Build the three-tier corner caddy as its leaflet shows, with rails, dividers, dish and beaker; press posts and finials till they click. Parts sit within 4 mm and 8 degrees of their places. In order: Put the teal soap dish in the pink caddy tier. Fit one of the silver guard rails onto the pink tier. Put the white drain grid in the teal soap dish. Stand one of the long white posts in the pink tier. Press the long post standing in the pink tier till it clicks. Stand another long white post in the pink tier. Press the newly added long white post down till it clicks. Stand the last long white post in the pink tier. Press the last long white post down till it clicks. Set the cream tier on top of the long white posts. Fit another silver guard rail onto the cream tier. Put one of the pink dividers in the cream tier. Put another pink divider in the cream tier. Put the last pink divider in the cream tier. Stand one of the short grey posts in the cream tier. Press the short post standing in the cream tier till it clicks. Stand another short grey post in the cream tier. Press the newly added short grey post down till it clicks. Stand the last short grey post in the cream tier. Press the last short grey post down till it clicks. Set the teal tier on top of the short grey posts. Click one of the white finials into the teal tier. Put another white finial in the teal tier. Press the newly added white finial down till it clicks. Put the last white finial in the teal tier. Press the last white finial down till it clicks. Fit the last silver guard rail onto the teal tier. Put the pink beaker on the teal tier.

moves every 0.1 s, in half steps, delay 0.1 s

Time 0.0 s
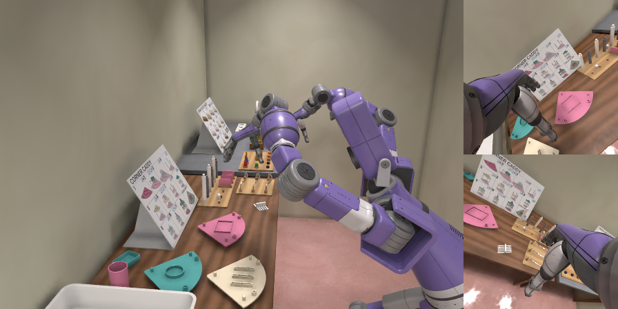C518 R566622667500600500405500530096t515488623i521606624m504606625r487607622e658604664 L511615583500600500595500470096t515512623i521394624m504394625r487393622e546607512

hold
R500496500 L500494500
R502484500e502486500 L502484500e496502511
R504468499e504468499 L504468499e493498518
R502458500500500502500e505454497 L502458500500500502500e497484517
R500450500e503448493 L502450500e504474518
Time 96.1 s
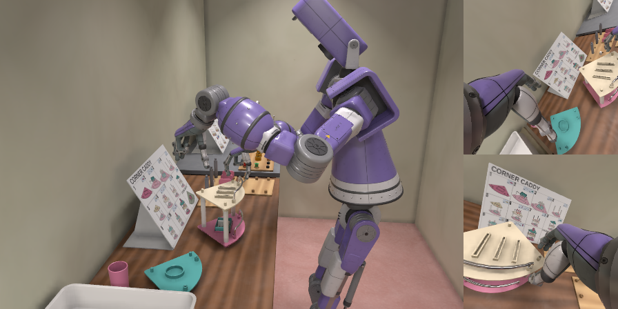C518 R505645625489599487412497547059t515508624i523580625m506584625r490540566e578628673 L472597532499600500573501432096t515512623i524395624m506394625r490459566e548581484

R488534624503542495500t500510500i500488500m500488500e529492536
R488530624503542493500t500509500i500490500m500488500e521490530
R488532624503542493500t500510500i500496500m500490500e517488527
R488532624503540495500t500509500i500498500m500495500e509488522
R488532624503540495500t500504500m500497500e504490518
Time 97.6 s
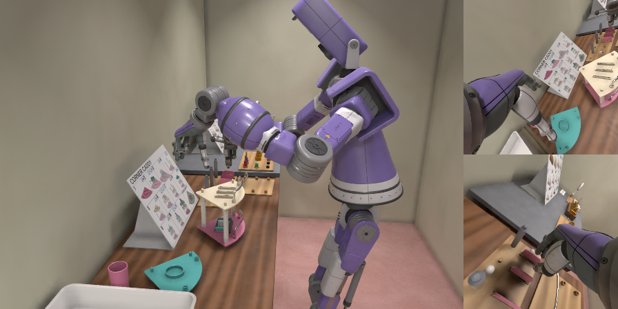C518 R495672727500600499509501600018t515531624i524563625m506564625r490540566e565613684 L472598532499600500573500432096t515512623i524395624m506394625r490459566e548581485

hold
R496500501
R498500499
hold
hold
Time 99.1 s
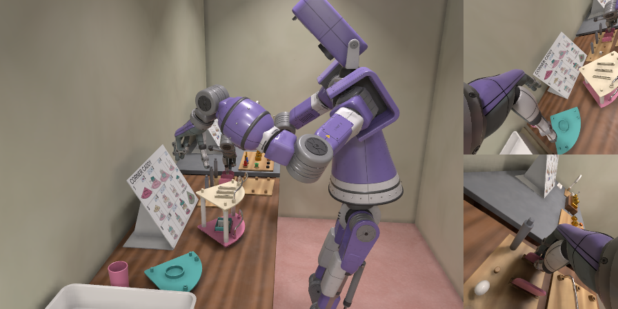C518 R495684730500600500513500599002t515536624i524553626m506554625r490540566e559611679 L472597532499600500573500432096t515512623i524395624m506394625r490459566e548581485

Rt501506498i499498498m500499498r500500499
Rt501510496i499496497m499497497r500500497
R500500500t501511496i499495497m499496497
R498490500i499494498m499495498r500500497
R498476500r500500497
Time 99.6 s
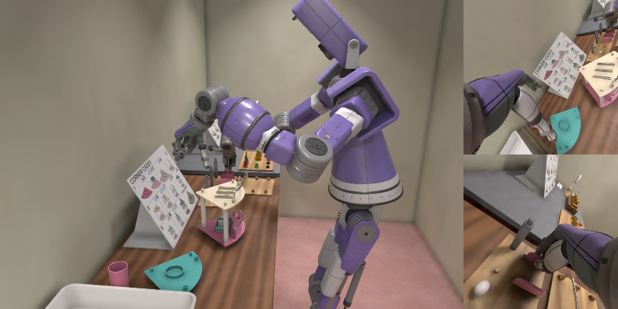C518 R495683730500600500513500599000t515538623i524553625m506553625r490540564e559611679 L472598532499600500573500432096t515512623i524395624m506394625r490459566e548581485

R500460500i498494498
R502444500498498500500r500500497
R501430487498492500500e536504533
R499424471500482500500r500501497e543506535
R499438441500462498500
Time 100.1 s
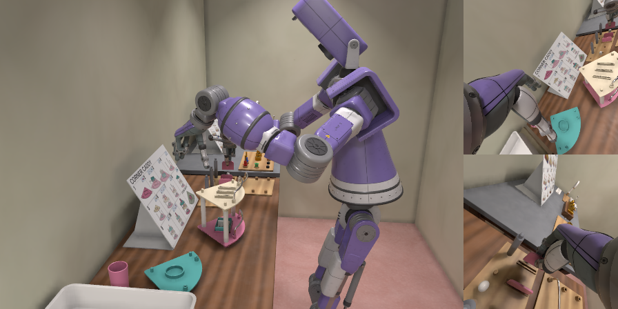C518 R494666727499600500506500600000t515538623i523553625m506553625r490541559e568613687 L472598532499600500573500432096t515512623i524395624m506394625r490459566e548581485

R498456414500444498500
R499462391500430500500r500501498
R499466381498424500500
R498468377498422499500e540498522
R497468380498422499500
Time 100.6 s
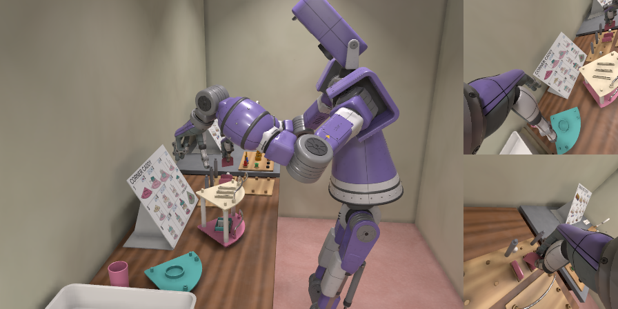C518 R494655698500600501445499584000t515538623i523553625m506553625r490542557e582616692 L472597532499600500573501432096t515512623i524395624m506394625r490459566e548581484

R497468380498422499500
R498468375498418499500
R498466375498418500500
R497466380498422500500
R497466380498422500500
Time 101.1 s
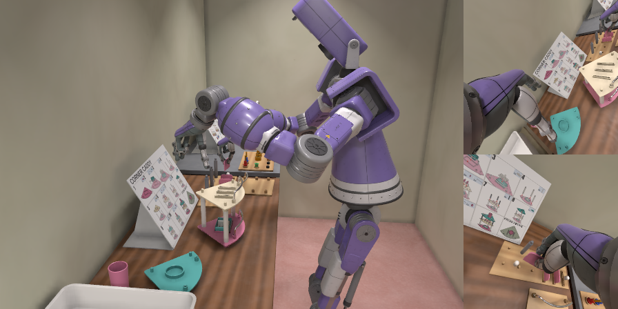C518 R494646665500600501403500524000t515538623i523553625m506553625r490542556e583614694 L472598532499600500573500432096t515512623i524395624m506394625r490459566e548581485

R496466376498420500500
R496466376498420500500
R496464376498420500500
R496464378498422499500
R496464376498420499500
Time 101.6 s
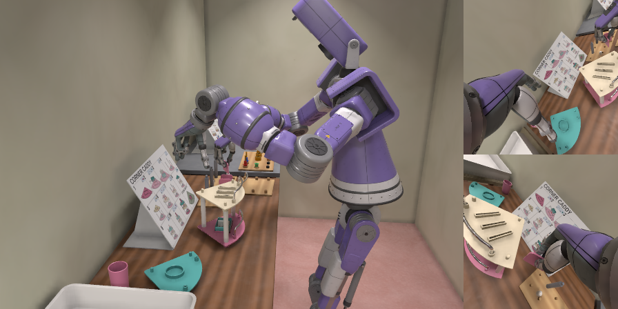C518 R494637632500600501413500452000t515538623i523553625m506553625r490542556e569612689 L472597532499600500573500432096t515512623i524395624m506394625r490459566e548581485

R496464376498420500500
R496464376498422500500
R497466380498424500500
R497474392498430500500
R498502410498442500500
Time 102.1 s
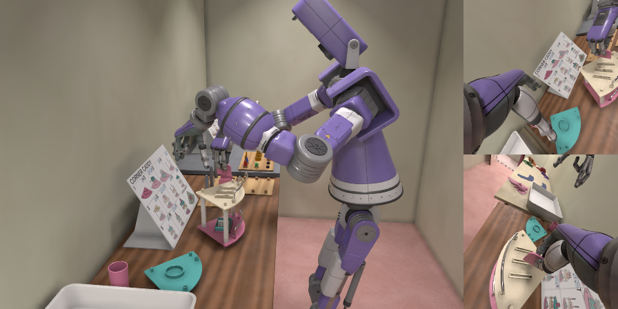C518 R493628599500600500467500406000t515538623i523553625m506553625r490542556e548605670 L472598532499600500573500432096t515512623i524395624m506394625r490459566e548581485

R499532433498458500500
R500546463498476500500
R499542488
R500526498500498500500
R500510500
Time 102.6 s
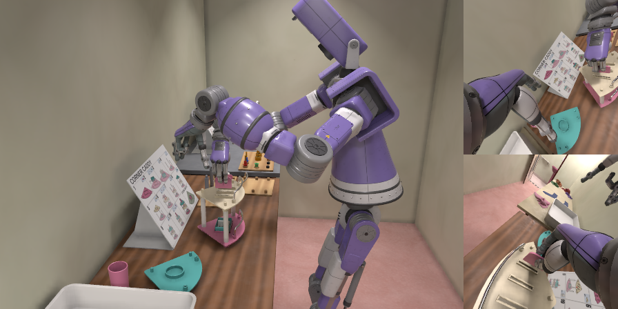C518 R493637590500600500488500401000t515538623i523553625m506553625r490542556e545606662 L472598532499600500573500432096t515512623i524395624m506394625r490459566e548581485

hold
hold
hold
R500512502494504501500
R502526501491506504500
R502530501
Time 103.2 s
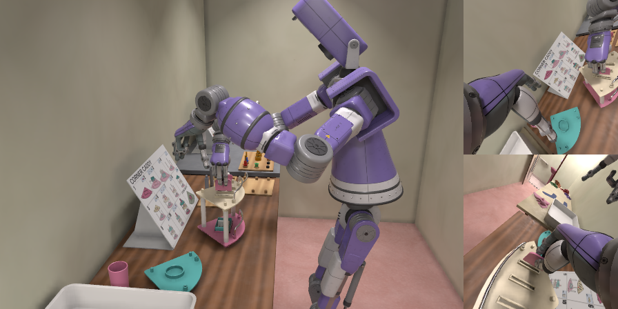C518 R493639590499600497486497401000t515538623i523553625m506553625r490542556e546607662 L472598532499600500573500432096t515512623i524395624m506394625r490459566e548581485

R502526500498500500500
R500524498
R500520498t500509497r500501499
R500510500
hold
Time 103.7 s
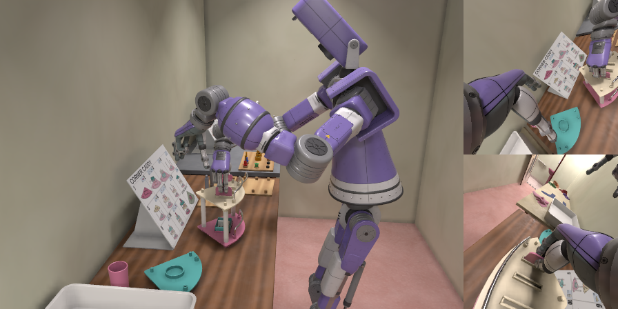C518 R493646589499600495485495401000t514538623i523553625m506553625r490543556e549611662 L472598532499600500573500432096t515512623i524395624m506394625r490459566e548581485

hold
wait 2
Rt500504499i500497499m500498499
R500500500t499500500i500499500m500499500
Rt500499500i500501500m500501500
Rt500499500i499502500m500502500
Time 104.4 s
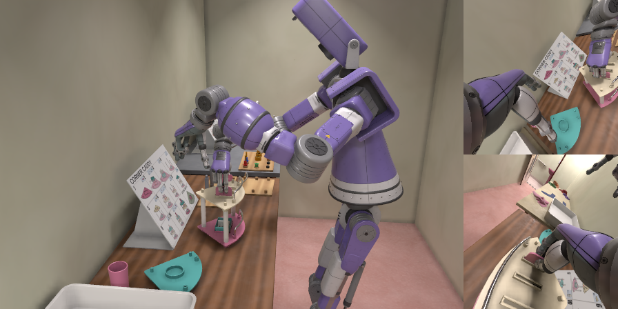C518 R493646590499600495485495401001t514537624i524553625m506554625r490543556e549611663 L472598532499600500573500432096t515512623i524395624m506394625r490459566e548581485

R500500500t500498500i500503500m500503500
Rt500497500i500503500m500503500
Rt501495500i500507500m500506500r500498504
Rm500506500r500499505
Rt501498500i500505500r500499505
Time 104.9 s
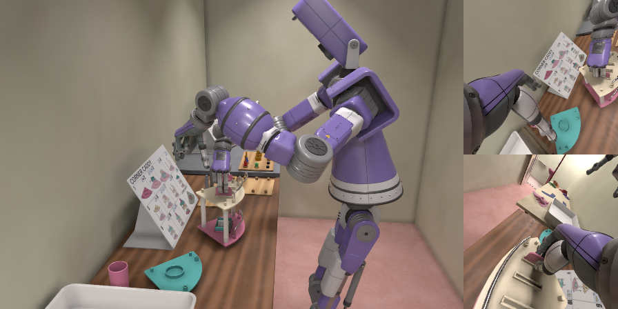C518 R493646590499600495485495401011t514533624i523559625m506559625r490542557e549611663 L472598532499600500573500432096t515512623i524395624m506394625r490459566e548581485

R500496500r500499506
R500476500r500499505
R500456502500502500500m501500500r500499504
R500450510500508500500
R501460522500516500500t500499500i500501500m500501500
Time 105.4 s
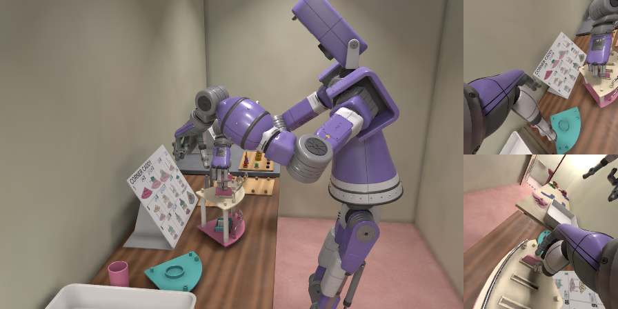C518 R493639590498600495484495401015t515532624i523562625m506562625r490541565e548609664 L472597532499600500573501432096t515512623i524395624m506394625r490459566e548581485

R500484545500530498500m500501500r500500501
R499508566500546498500
R500522588500562498500
R501526600500572498500
R502528606500576498500
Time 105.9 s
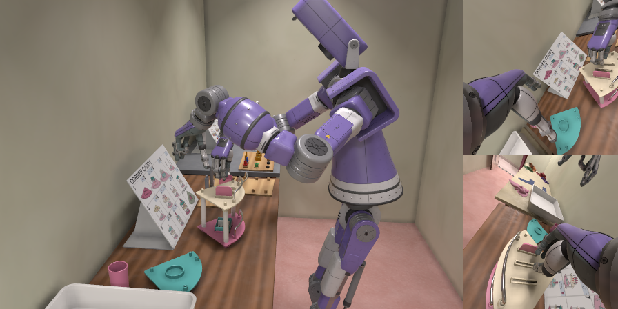C518 R493638605498600496450495413017t515531624i523563625m506563625r490541566e557612675 L472598532499600500573501432096t515512623i524395624m506394625r490459566e548581485

R501528609500576498500
R501528609500576498500
R500528607501576498500
R500528607501576498500
R500528607500576498500
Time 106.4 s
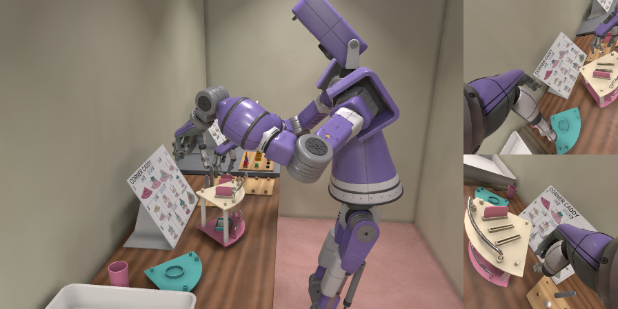C518 R493646637497600497403496475017t515531624i523563625m506563625r490541566e578617689 L472597532499600500573501432096t515512623i524395624m506394625r490459566e548581484

R501530611500580498500
R501530609501578498500
R499530609501578498500
R500530607501576498500e502510489
R501530609501578496500e491508486
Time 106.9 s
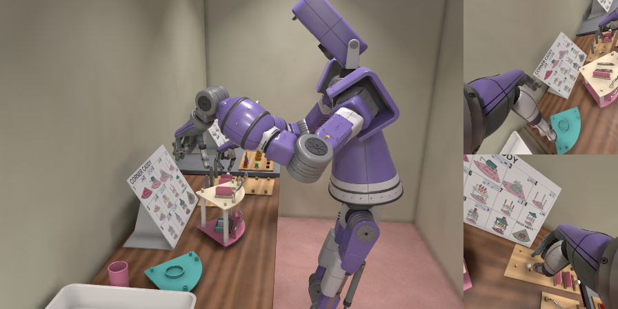C518 R493653668497600498412498547017t515531624i523563625m506563625r490541566e584621688 L472598532499600500573501432096t515512623i524395624m506394625r490459566e548581485

R500530607501578496500e481508480
R500530607501578498500e472504478
R500530605501576498500e462500478
R500528605499576496500e452492478
R500530605499576496500e442484479
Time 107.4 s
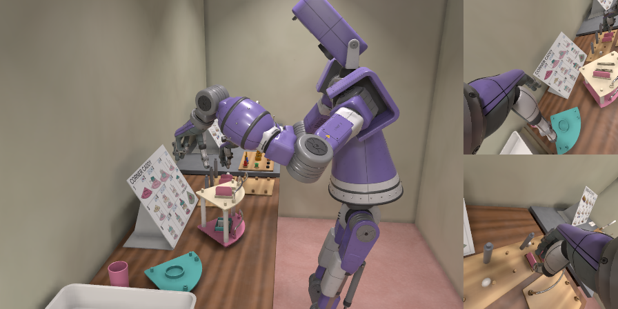C518 R493661698498600500466500594017t515531624i523563625m506563625r490541566e576621683 L472598532499600500573500432096t515512623i524395624m506394625r490459566e548581485

R498530589501564498500
R499534566501550498500
R499538539500532498500
R499540513500512500500
R500528502
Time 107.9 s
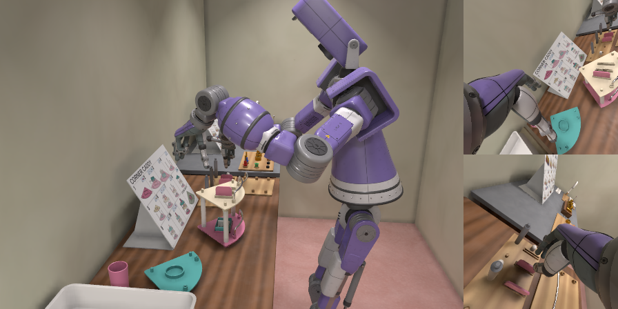C518 R493670717500600500513500599017t515531624i523563625m506563625r490541566e565617678 L472598532499600500573500432096t515512623i524395624m506394625r490459566e548581485

hold
hold
hold
hold
hold
R500514498
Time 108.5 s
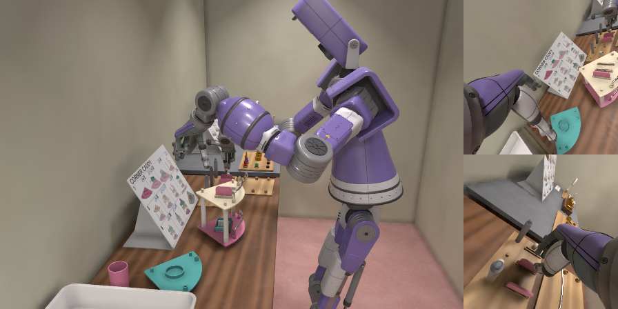C518 R493672717499600500513500599017t515531624i523563625m506563625r490541566e565617678 L472598532499600500573500432096t515512623i524395624m506394625r490459566e548581485

R500530498
R498540499500500498500
R498542500t500501500i500498500m500498500
R498534499t500504500i500495500m500495500
R500526500
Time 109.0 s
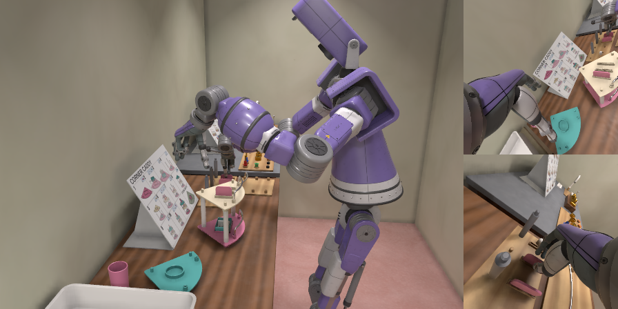C518 R493682717501600500513500599015t515532624i523561625m506561625r490541566e562617675 L472598532499600500573500432096t515512623i524395624m506394625r490459566e548581485

R500514500i500495500m500495500
Rt500503500i500495500m500495500
Ri500495500m500495500
Rt500503501i500495500m500495500
Rt500503501i500495500m500495500
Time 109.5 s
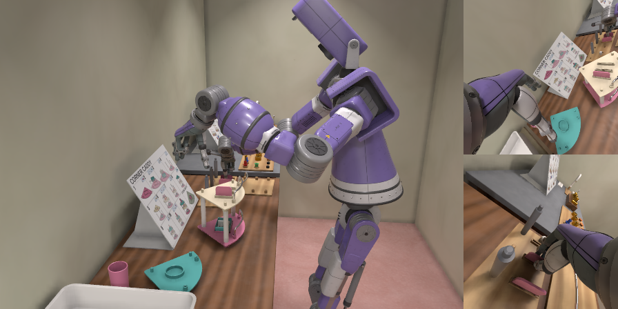C518 R493684717500600500513500599003t515536624i524554626m506554626r490541566e561617674 L472598532499600500573500432096t515512623i524395624m506394625r490459566e548581485

Rt500504500i500499500m500499500
Rt500503499i500498499m500498499
Rt501508497i499496498m499496498r500500498
Rt501511495i498493497m499494496r500500497
R500500500t501511496
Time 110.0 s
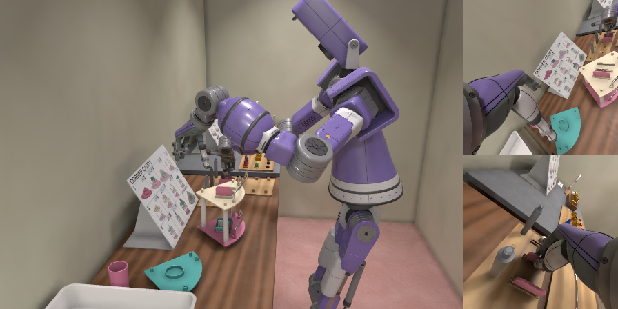C518 R493684717500600500513500599001t515537624i524553626m506553626r490541565e561617674 L472598532499600500573500432096t515512623i524395624m506394625r490459566e548581485

R500494500t501512496i498493498m500493497r500500497
R500484500m500494498r500500497
R500470500
R500452500r500500497
R501436496500494500500
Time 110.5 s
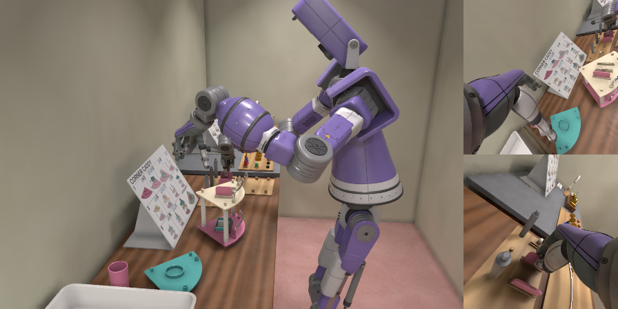C518 R493677717500600500513500599000t515538624i523552626m507552626r490541560e563617676 L472598532499600500573500432096t515512623i524395624m506394625r490459566e548581485

R500422484500486500500
R499424461500470500500r500501497e535506529
R499444434500450498500
R500460414500434498500
R501468405498426499500
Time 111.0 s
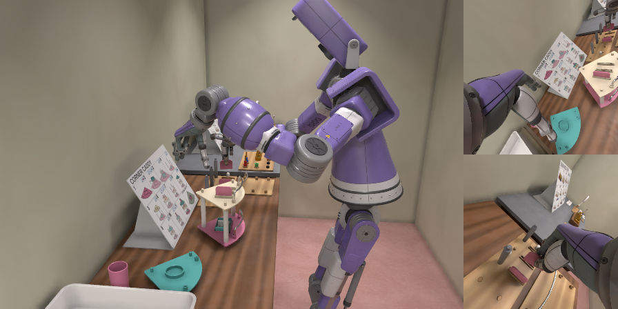C518 R493661706500600501484499599000t515538624i523552626m507552626r490542557e571619682 L472598532499600500573500432096t515512623i524395624m506394625r490459566e548581485

R501468399498422500500m499494497r500502499
R499468400498424500500
R499468400498422499500e522490526
R499466398498420499500e512484526
R499466398498420500500e505486521
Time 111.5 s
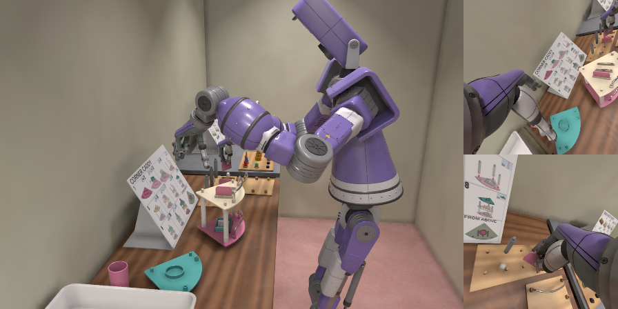C518 R493651675501600501417500556000t515538624i523552626m506552626r490544556e582620688 L472597532499600500573501432096t515512623i524395624m506394625r490459566e548581485

R500468402498422500500e495486515
R500468402498422500500e486484511
R497466400498424500500
R497466400498424499500
R499466398498422499500
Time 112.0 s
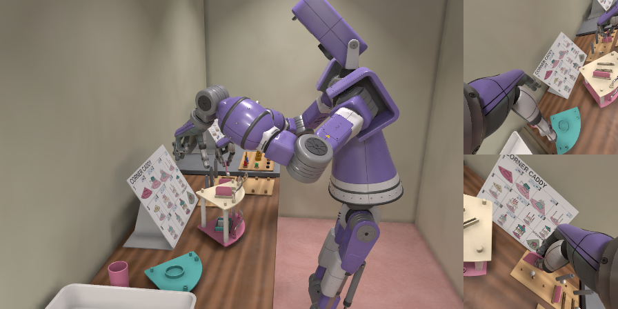C518 R493642648501600501401501487000t515538624i523552626m506552626r490544556e577616690 L472597532499600500573500432096t515512623i524395624m506394625r490459566e548581485

R499466398496422501500
R499464398496420501500
R497464400498420499500
R497466400498422499500
R497466400498424500500
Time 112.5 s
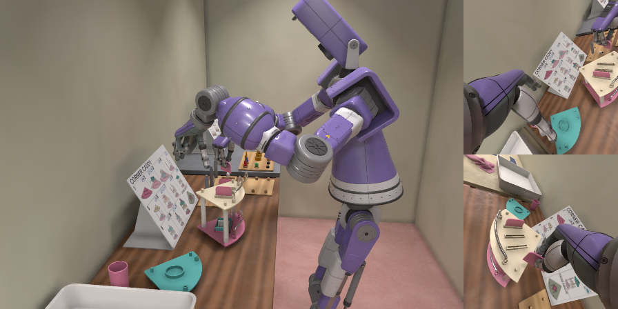C518 R493633621501600501436501423000t515538624i523552626m506552626r490544556e561610683 L472598532499600500573500432096t515512623i524395624m506394625r490459566e548581485

R498468404498426500500
R498486414498436500500
R501520432498448500500
R500540455498464500500
R499546480
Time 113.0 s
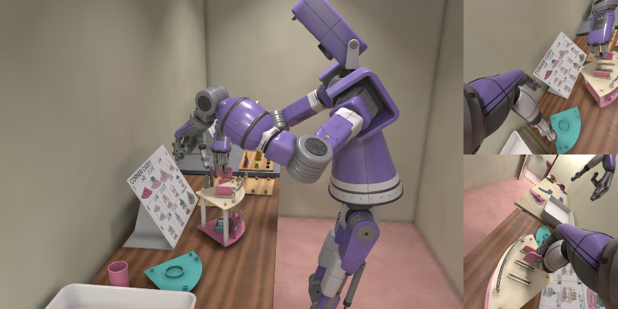C518 R493633600500600500486500401000t515538624i523552626m506552626r490544556e548607668 L472598532499600500573500432096t515512623i524395624m506394625r490459566e548581485

R501534496500498500500
R500518500
hold
R500500500
hold
hold
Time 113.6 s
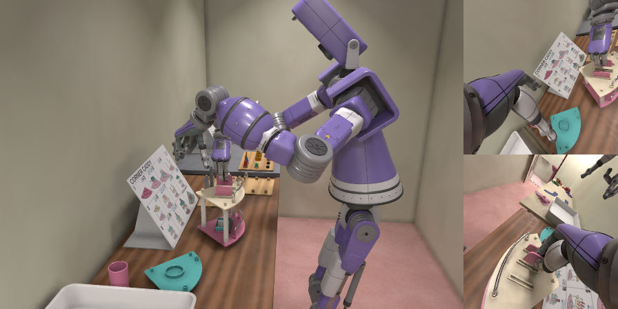C518 R493638599500600500487500401000t515538624i523552626m506552626r490544556e549608668 L472598532499600500573500432096t515512623i524395624m506394625r490459566e548581484

R502508501492498500500
R504518501485498499500
R504520501
R502516500496500501500
R500518500
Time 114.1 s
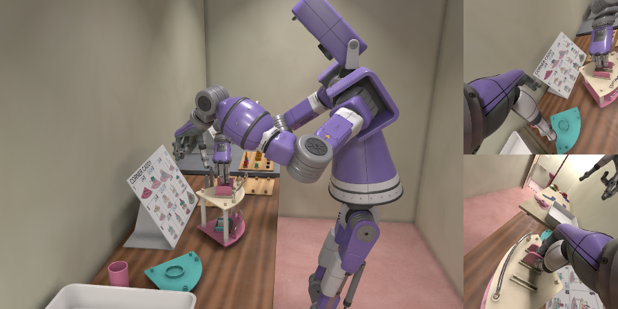C518 R494641599500600493487493401000t515538624i523552626m506552626r490544556e552611668 L472598532499600500573500432096t515512623i524395624m506394625r490459566e548581484

R500520500
R500520500
R500516500
R500508500
hold
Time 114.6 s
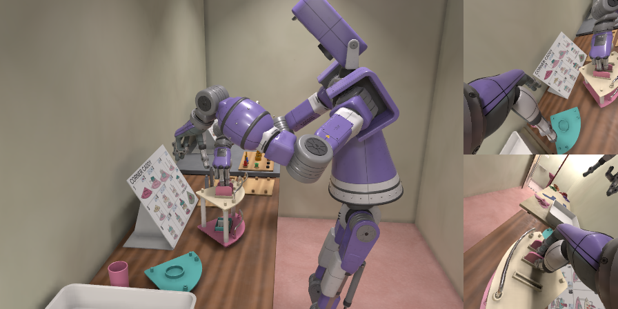C518 R494646599500600493487493401000t515538624i523552626m506552626r490544556e553613668 L472598532499600500573500432096t515512623i524395624m506394625r490459566e548581484

R500502500
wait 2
R500500500t500505499i500497499m500497499
Rt501500500i500499500m500499500
Rt500499500i500501500m500501500
R500500500t500499500i499502500m500502500
Rt500498500i500503500m500503500
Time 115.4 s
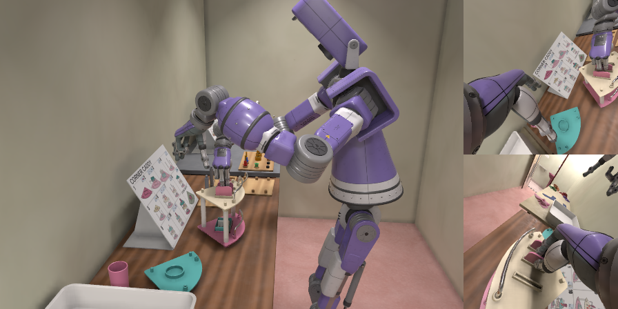C518 R494646599500600493487493401003t515536625i523553626m507553626r490544556e553613668 L472598532499600500573500432096t515512623i524395624m506394625r490459566e548581485

Rt500498500i500503500m500503500
Rt500493500i500509500m500508500r500498504
Rt500496500r500497506
Rt500498500r500498507
Ri500502500r500499506
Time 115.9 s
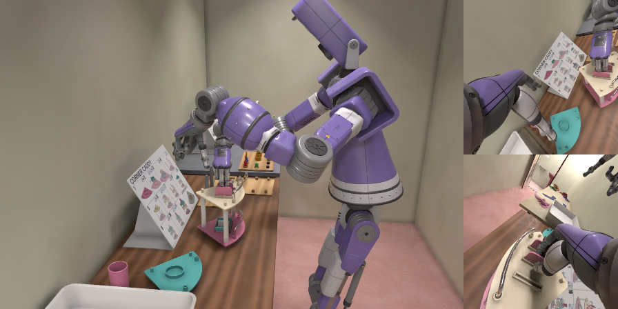C518 R494646599500600493487493401017t515531625i523563626m507562626r490541561e553613668 L472597532499600500573500432096t515512623i524395624m506394625r490459566e548581484

Rr500499504
R500496500i501499499m500500499r500499503
R500478500
R500456502
R500450508500506500500
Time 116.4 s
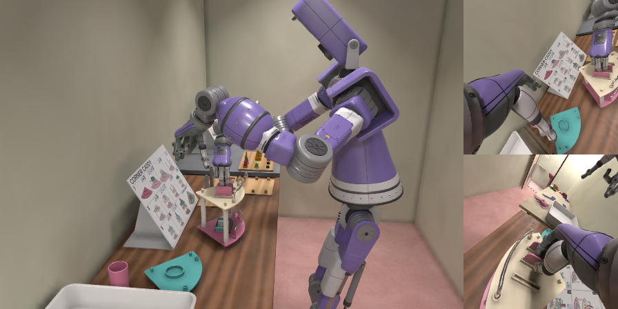C518 R494641599500600493488493401016t515531625i524562625m507562625r490540566e552611669 L472597532499600500573500432096t515512623i524395624m506394625r490459566e548581484

R498458519500516498500t500499500i500501500m500501500
R498482537501532498500
R499508556501548498500
R499522574500564498500
R499526584500572498500
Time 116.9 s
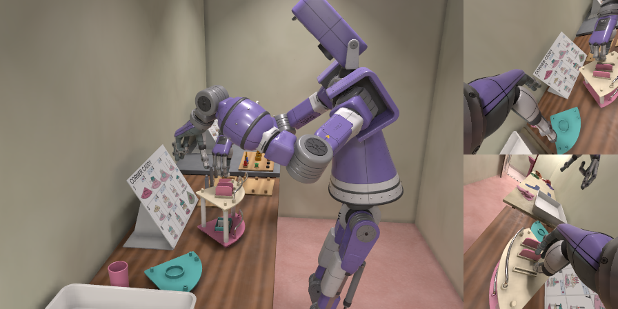C518 R494638612499600493453494412018t515530625i524563625m507563625r490540566e560613679 L472598532499600500573500432096t515512623i524395624m506394625r490459566e548581484

R498528589500576498500
R498528587499578496500
R498528587501578496500
R498528587501578498500
R498528587501578498500
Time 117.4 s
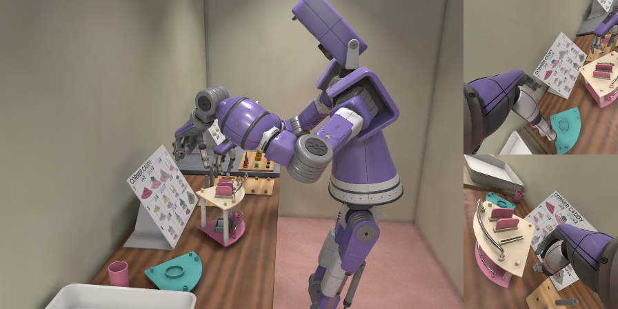C518 R493645636497600494406495467018t515530625i524563625m507563625r490540566e577618687 L472598532499600500573501432096t515512623i524395624m506394625r490459566e548581484

R500528586501576498500
R498528587501576498500
R498530587501576496500
R498530587501578496500
R497528585503578495500
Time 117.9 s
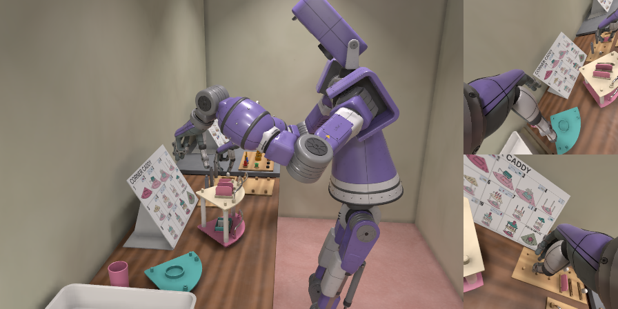C518 R492652658496600496405498531018t515530625i524563625m507563625r490540566e583623685 L472598532499600500573501432096t515512623i524395624m506394625r490459566e548581484

R498530587503578495500
R498530587501578496500
R497530585501578496500
R497528585501576496500
R497528583501576496500
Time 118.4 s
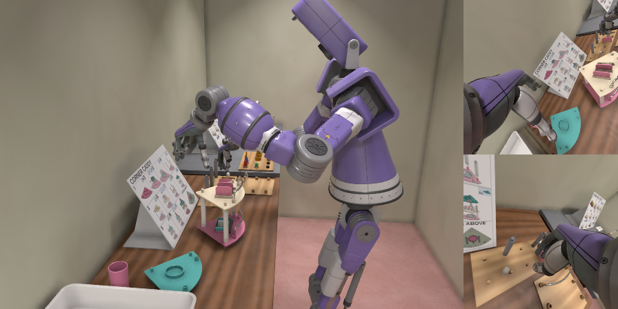C518 R492660685498600498458500591018t515530625i524563625m507563625r490540566e577626676 L472597532499600500573500432096t515512623i524395624m506394625r490459566e548581484

R496530581501574496500
R497532575503568495500
R498534560501556496500
R499538533501532498500
R498538511500512500500
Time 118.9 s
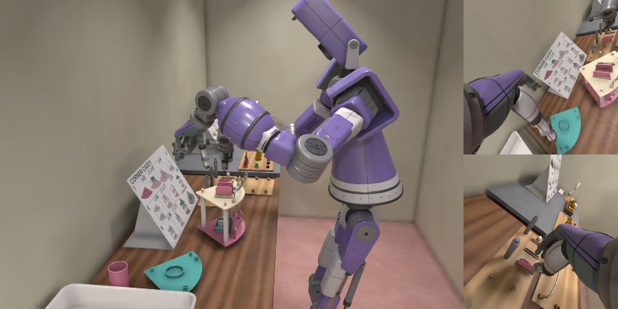C518 R491668703500600500510500599018t515530625i524563625m507563625r490540566e565622671 L471598532499600500573500432096t515512623i524395624m506394625r490459566e548581484

R500526500500504500500
hold
hold
hold
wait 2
R500526498
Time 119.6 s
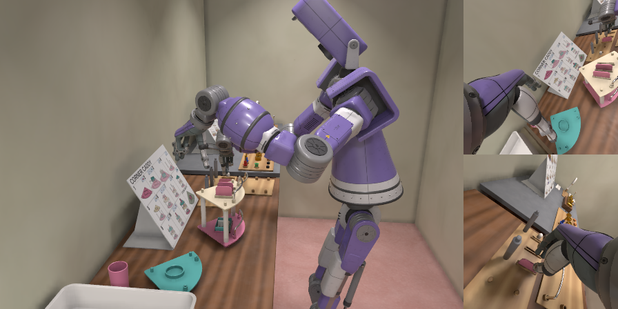C518 R491673703500600500513500599018t515530625i524563625m507563625r490540566e564621669 L472598532499600500573500432096t515512623i524395624m506394625r490459566e548581484

R500550498t500504500i500498500m500498500
R500552500t500506500i500496500m500496500
R498538500i500496500m500496500
R500522500t500506500i500495500m500495500
Rt500505500i500495500m500495500
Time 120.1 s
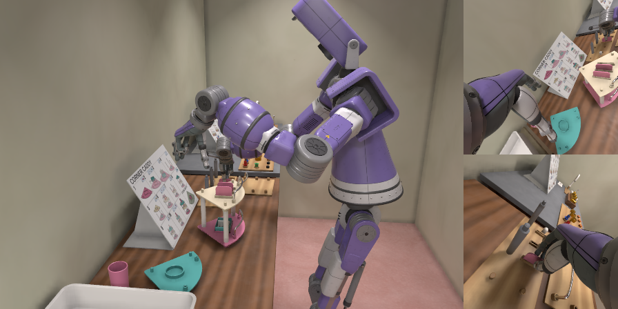C518 R491683703500600500513500599009t515536625i524559625m507559625r490540566e562621667 L472598532499600500573500432096t515512623i524395624m506394625r490459566e548581484

Rt500505500i500495500m500495500
Rt500505500i500495500m500495500
Rt500503499i499499500m500499500
Rt500507498i499498499m499498499
Rt501512496i498496498m499497498r500500497
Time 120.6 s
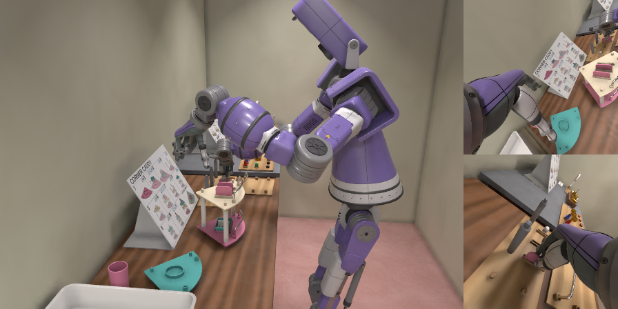C518 R491684703500600500513500599001t515539625i524555626m507555626r490540566e562621667 L472597532499600500573500432096t515512623i524395624m506394625r490459566e548581484

Rt501513495i499494498m499495497
R500498500r500500497
R500490500t501512496i499493498m500493497r500500497
R500478500
R500464500m500494497r500500497
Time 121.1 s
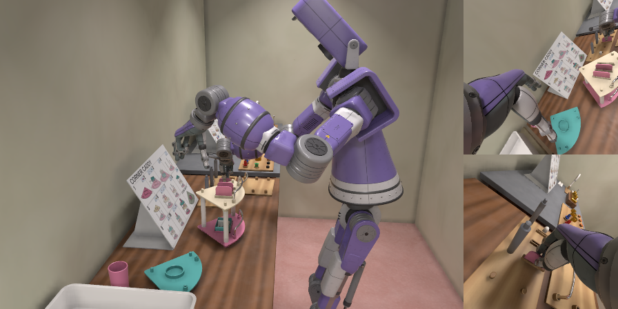C518 R491683703500600500513500599000t515541624i524555626m506555625r490540562e562621667 L472598532499600500573500432096t515512623i524395624m506394625r490459566e548581484

R499452496500496500500e510498516
R500446484500482500500r500501497e521504520
R501446467500468498500e533514519
R502454448500450498500e546520520
R503462434500436500500r500501498e553520525
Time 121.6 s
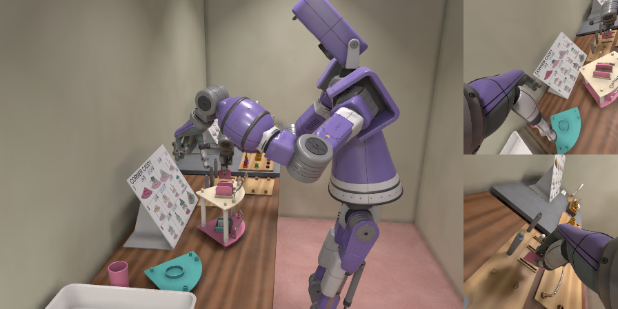C518 R491670699500600500500500600000t515540625i524554626m507555625r490541558e567623671 L472598532499600500573500432096t515512623i524395624m506394625r490459566e548581485

R503462425500428500500 L500496500500500500500
R504464421498424499500
R502462421498424500500r500502499 L500500500
R503464423498424500500
R503464423498424499500
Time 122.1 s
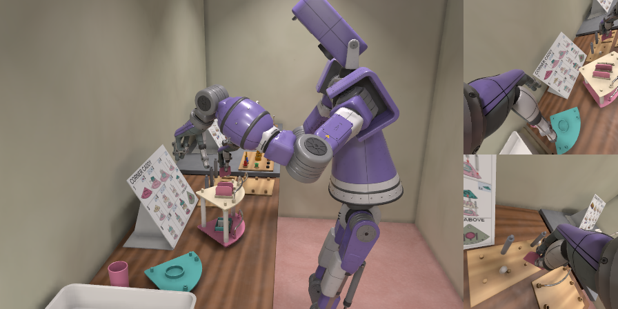C518 R492658677500600501433499574000t515540625i524554626m507555625r490543556e581626680 L472597532500600500573500432096t515512623i524395624m506394625r490459566e547581485

R500462422498424500500e510480535
R500462422498424500500
R502462421498424500500
R502462421498424499500
R501462426498426499500
